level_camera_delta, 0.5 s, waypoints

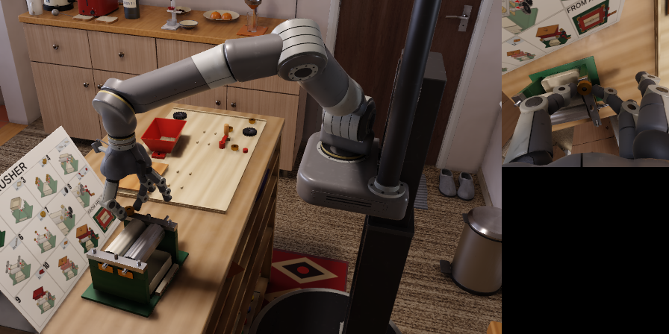R -265 736 969, 0 100 0, 61 0 79, 24, tips 0 -26 176, 30 96 176, 0 21 177, -30 95 176. Base. Camera 877, 2 53 85, 100 -4 0

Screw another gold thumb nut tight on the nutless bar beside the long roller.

R500500502500500500510t500496500i500527483m500506501r500528482 B500500500
